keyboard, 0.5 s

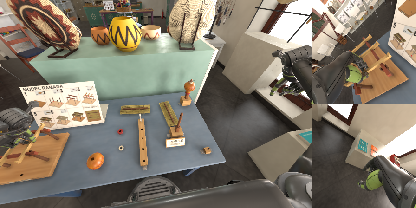R 645 371 411, -1 100 0, 100 1 -6, 19, tips 15 23 124, 15 71 125, 6 43 74, -10 40 66, -22 39 60. L -629 509 214, -4 100 -2, 99 4 11, 4, tips 15 -37 125, 24 -56 125, 7 -55 125, -10 -43 56, -21 -40 53. Base. Head -8 48. Camera 1419, 0 74 67, 100 0 0

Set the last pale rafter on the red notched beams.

L> z6 thumb 0 20 6 index 1 -11 3 middle 1 -13 5 little -1 -1 0
